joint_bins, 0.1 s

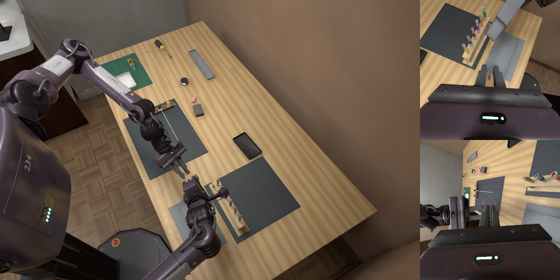R joints 28 9 -37 77 -64 -13 84, 465 137 1027, 0 85 -52, 38 -48 -79, 0. L joints 29 74 -66 116 -25 -10 57, 425 188 987, 39 -50 -78, -79 -62 0, 15. Torso joints 916. Base. Camera 488 -292 1905, 5 55 -83, 99 -16 -5

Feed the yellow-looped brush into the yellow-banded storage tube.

128 128 128 128 128 128 128 0 128 128 128 128 128 128 128 64 128 128 128 128
